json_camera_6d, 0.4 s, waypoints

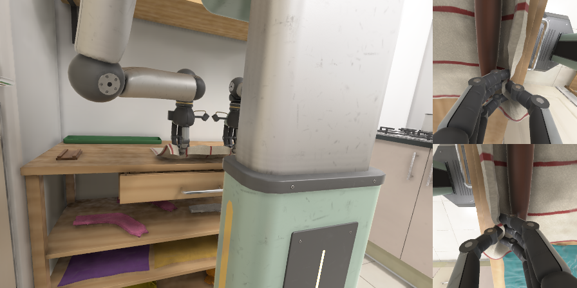R 65 17 850, -9 98 19, -40 -21 89, 0, tips 0 -12 145, 23 -4 145, 0 5 149, -23 -5 144. L -123 17 761, -9 98 20, 41 22 -88, 0, tips 0 9 144, 23 2 145, 0 -8 148, -23 5 144. Base. Camera 1014, 8 -98 -19
{"right": {"position": [0.065, 0.017, 0.850], "rotation": [-0.912, -0.001, -0.409, -0.399, -0.213, 0.892], "gripper": 0.000, "thumb": [0.000, -0.012, 0.145], "index": [0.023, -0.004, 0.145], "middle": [0.000, 0.005, 0.149], "ring": [-0.023, -0.005, 0.144]}, "left": {"position": [-0.123, 0.017, 0.761], "rotation": [0.906, -0.003, 0.423, 0.414, 0.217, -0.884], "gripper": 0.000, "thumb": [0.000, 0.009, 0.144], "index": [0.023, 0.002, 0.145], "middle": [0.000, -0.008, 0.148], "ring": [-0.023, 0.005, 0.144]}, "base": [0.000, 0.000, 0.000]}

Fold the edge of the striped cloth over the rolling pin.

{"right": {"position": [0.066, 0.014, 0.847], "rotation": [-0.913, 0.001, -0.409, -0.398, -0.223, 0.890], "gripper": 0.000, "thumb": [0.000, 0.001, 0.139], "index": [0.023, -0.006, 0.144], "middle": [0.000, -0.007, 0.144], "ring": [-0.023, -0.005, 0.144]}, "left": {"position": [-0.121, 0.014, 0.758], "rotation": [0.906, -0.003, 0.422, 0.413, 0.217, -0.885], "gripper": 0.000, "thumb": [0.000, -0.002, 0.139], "index": [0.023, 0.005, 0.144], "middle": [0.000, 0.002, 0.144], "ring": [-0.023, 0.005, 0.143]}, "base": [0.000, 0.000, 0.000]}
